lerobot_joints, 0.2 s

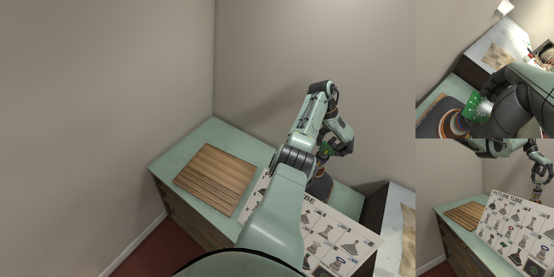R joints 7 64 41 -39 -106 87, 787 -208 310, 0 -1 -100, -24 -97 0, 54, tips 20 19 148, 31 92 150, 8 92 150, -14 51 68. Torso joints 681. Base. Camera 103 34 902, 62 30 -72, 43 -90 0
{"j1.pos": 6.6, "j2.pos": 63.8, "j3.pos": 40.7, "j4.pos": -38.6, "j5.pos": -105.5, "j6.pos": 86.9, "grip.pos": 47, "thumb_x.pos": 19.7, "thumb_y.pos": 19.1, "thumb_z.pos": 148.4, "index_x.pos": 30.9, "index_y.pos": 91.9, "index_z.pos": 150.1, "middle_x.pos": 8.1, "middle_y.pos": 92.0, "middle_z.pos": 150.0, "ring_x.pos": -14.2, "ring_y.pos": 51.4, "ring_z.pos": 67.6, "t1.pos": 681.0, "forward.pos": 0.0, "left.pos": 0.0, "turn_left.pos": 0.0}

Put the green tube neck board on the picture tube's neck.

{"j1.pos": 6.6, "j2.pos": 63.6, "j3.pos": 40.1, "j4.pos": -38.5, "j5.pos": -104.8, "j6.pos": 87.5, "grip.pos": 34, "thumb_x.pos": 20.0, "thumb_y.pos": 27.8, "thumb_z.pos": 147.5, "index_x.pos": 30.8, "index_y.pos": 87.3, "index_z.pos": 149.1, "middle_x.pos": 7.9, "middle_y.pos": 87.6, "middle_z.pos": 149.2, "ring_x.pos": -14.3, "ring_y.pos": 51.4, "ring_z.pos": 67.6, "t1.pos": 681.1, "forward.pos": -0.1, "left.pos": 0.0, "turn_left.pos": 0.0}
